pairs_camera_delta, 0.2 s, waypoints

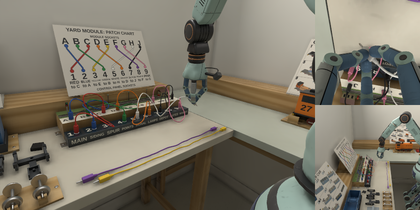R 143 -22 726, 2 89 45, -97 12 -20, 4, tips 0 -6 144, 12 5 146, -11 4 146. Base. Camera 326, 4 -94 -33

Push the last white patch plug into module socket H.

position x=+0 y=+0 z=+0 grip=-4 thumb thumb_x=+0 thumb_y=+2 thumb_z=-1 index index_x=-15 index_y=-3 index_z=-8 middle middle_x=+15 middle_y=-3 middle_z=-8 | base forward=+0 left=+0 turn_left=+0.0
